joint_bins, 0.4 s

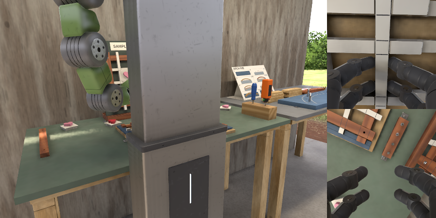R joints 30 10 69 39 105 165 49, 502 -444 1101, 0 0 -100, 90 44 0, 35, tips 18 -25 146, 18 25 146, -18 25 146, -18 -26 146. L joints -53 1 12 92 131 133 94, 310 -104 871, -1 0 -100, 0 100 0, 14, tips 18 15 146, 18 -15 146, -18 -15 146, -18 15 146. Torso joints 817. Base. Camera -606 316 1210, 85 -47 -24, -49 -87 -3

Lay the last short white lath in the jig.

128 127 129 128 128 128 128 70 128 128 128 128 128 128 128 128 128 128 128 128 129 123 140 133 111 152 110 41 128 132 128 128 124 128 128 124 128 128 131 128 128 128 128 128
